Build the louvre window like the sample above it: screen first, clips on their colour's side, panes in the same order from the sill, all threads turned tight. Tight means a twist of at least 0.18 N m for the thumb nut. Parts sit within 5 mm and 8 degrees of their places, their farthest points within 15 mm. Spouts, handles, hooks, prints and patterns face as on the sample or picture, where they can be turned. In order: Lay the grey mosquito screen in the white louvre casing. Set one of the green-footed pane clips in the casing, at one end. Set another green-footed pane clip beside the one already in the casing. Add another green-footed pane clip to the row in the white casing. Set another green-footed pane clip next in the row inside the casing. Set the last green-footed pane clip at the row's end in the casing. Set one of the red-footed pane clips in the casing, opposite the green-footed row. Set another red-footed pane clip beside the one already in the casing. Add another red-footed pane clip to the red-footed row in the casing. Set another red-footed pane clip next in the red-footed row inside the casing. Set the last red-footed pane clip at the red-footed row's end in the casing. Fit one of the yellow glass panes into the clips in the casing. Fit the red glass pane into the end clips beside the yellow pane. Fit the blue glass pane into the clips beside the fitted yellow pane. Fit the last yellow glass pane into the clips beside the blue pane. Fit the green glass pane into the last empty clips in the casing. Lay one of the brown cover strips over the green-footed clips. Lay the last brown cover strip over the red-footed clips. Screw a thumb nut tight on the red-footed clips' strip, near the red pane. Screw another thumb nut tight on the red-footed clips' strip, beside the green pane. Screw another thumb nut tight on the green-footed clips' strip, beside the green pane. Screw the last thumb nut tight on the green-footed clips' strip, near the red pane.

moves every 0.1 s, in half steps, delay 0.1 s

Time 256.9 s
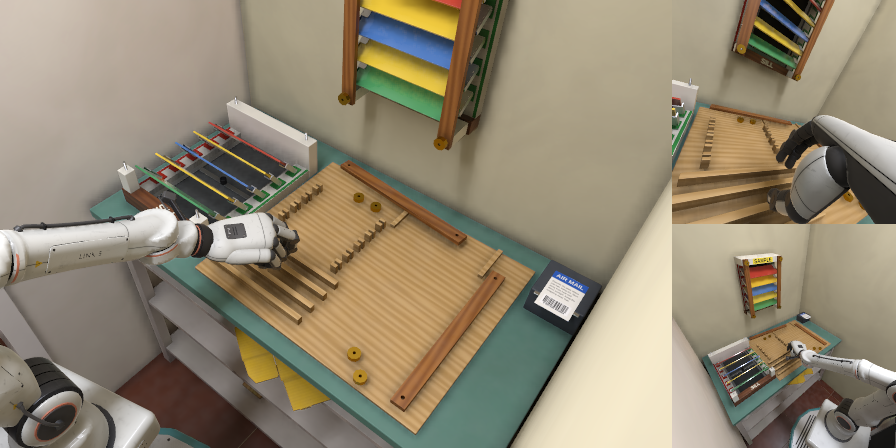C546 R467729453526591531592466521047t521533676i533600678m509600678r486557593l470555585e365636349

B527515500
B538521500
B546525500
B548526500
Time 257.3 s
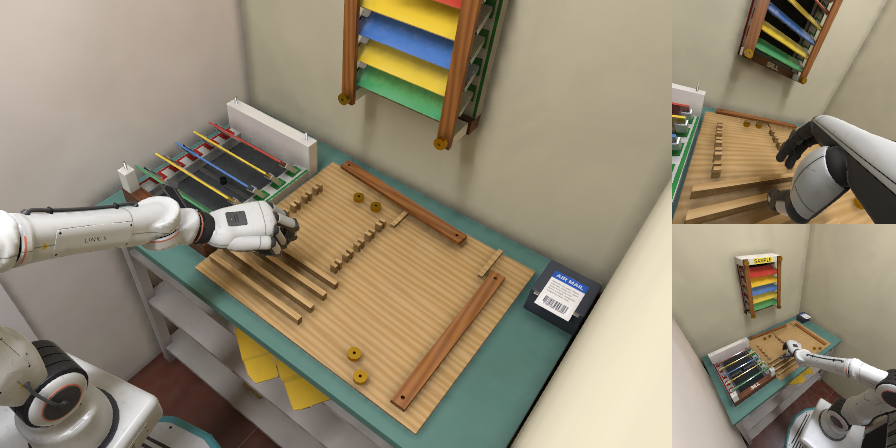C546 R466729468526591532592466521047t521533676i533600678m509600678r486557593l470555585e364636366

B545524500
B537520500
B525514500
B511507500
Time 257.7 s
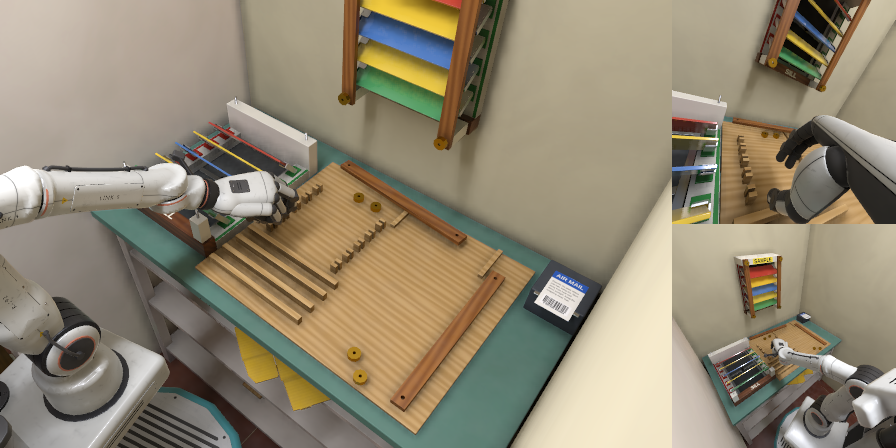C546 R464729489526591531592467521047t521533676i533600678m509600678r486557593l470555585e363635385

hold
hold
hold
hold
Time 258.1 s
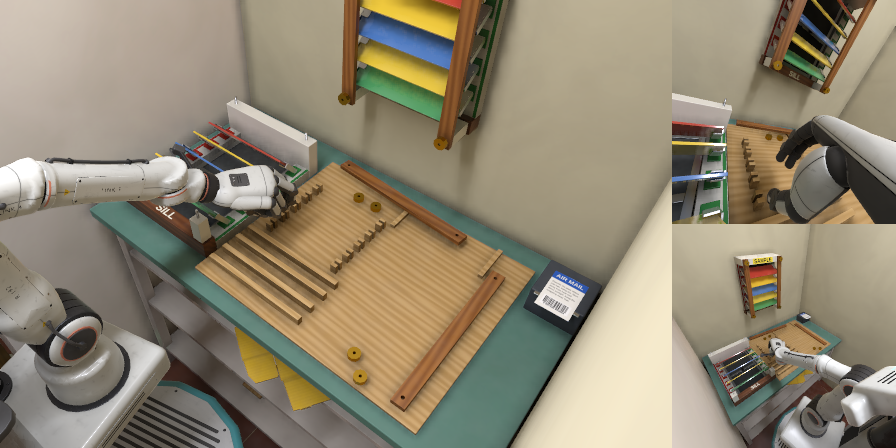C546 R464729490526591531592466521047t521533676i533600678m509600678r486557593l470555585e363635386

hold
hold
R520500485500504503500
R544502468499508504500
R565504452499512507500
